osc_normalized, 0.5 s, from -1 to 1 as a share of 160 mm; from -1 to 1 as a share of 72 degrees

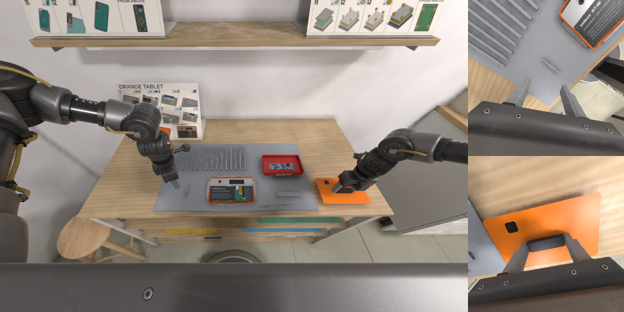R 428 -479 40, 0 0 -100, 1 -100 0, 69. L 440 236 113, 0 0 -100, -90 -43 -1, 60. Base. Head 0 52. Camera 126 0 666, 61 0 -79, 0 -100 0

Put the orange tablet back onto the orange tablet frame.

[0.007, 0.281, 0.010, 0.000, 0.000, 0.000, -0.08, 0.000, 0.000, 0.000, 0.000, 0.000, 0.000, -0.08, 0.000, 0.000, 0.000, 0.000, 0.000]
